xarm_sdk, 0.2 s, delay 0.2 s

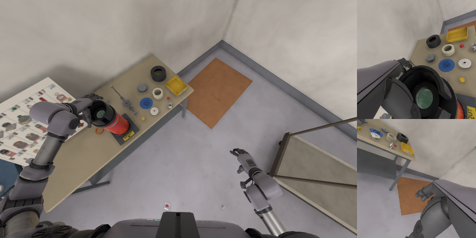R 230 -340 173, 0 0 -100, 99 15 0, 96, tips 15 -12 123, 26 105 124, 5 106 125, -16 106 122, -40 102 103. L 462 456 324, -8 0 -100, -100 1 8, 96, tips 15 38 107, 29 -132 104, 5 -133 105, -19 -133 102, -45 -125 82. Base. Camera 215 1 924, 35 1 -94, 2 -100 0
right.set_servo_cartesian([229.9, -339.8, 172.6, 179.9, 0.0, 98.8])
right.set_gripper_position(850)
right.move_thumb(15.0, -12.1, 123.1)
right.move_index(25.9, 105.4, 124.4)
right.move_middle(5.0, 106.3, 125.3)
right.move_ring(-16.1, 106.2, 121.7)
right.move_little(-39.7, 102.0, 103.2)
left.set_servo_cartesian([461.9, 455.8, 324.3, 175.7, -0.2, -90.8])
left.set_gripper_position(850)
left.move_thumb(15.0, 37.6, 107.0)
left.move_index(29.0, -132.0, 104.3)
left.move_middle(5.0, -133.4, 105.5)
left.move_ring(-19.0, -133.4, 101.7)
left.move_little(-45.0, -125.0, 81.7)
base.move(0.0, 0.0, 0.0)

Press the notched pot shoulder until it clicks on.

right.set_servo_cartesian([229.9, -339.6, 172.6, 179.9, 0.0, 98.8])
left.set_servo_cartesian([459.8, 454.7, 301.9, 174.8, -0.2, -90.9])
left.move_thumb(15.0, 38.2, 106.5)
left.move_index(29.1, -132.4, 104.8)
left.move_middle(5.0, -133.6, 105.4)
left.move_ring(-18.8, -133.5, 101.6)
left.move_little(-45.0, -124.7, 82.4)
